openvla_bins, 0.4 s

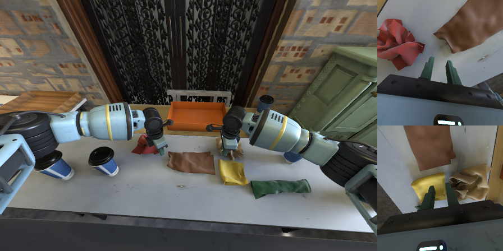R 168 121 603, 0 71 70, 5 -70 71, 26. L -140 123 624, 0 71 71, 57 58 -58, 30. Base. Head 3 45. Camera 629, 0 -71 -71

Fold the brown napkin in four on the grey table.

107 126 155 128 128 128 61 138 128 146 128 169 169 69 128 128 128 128 128
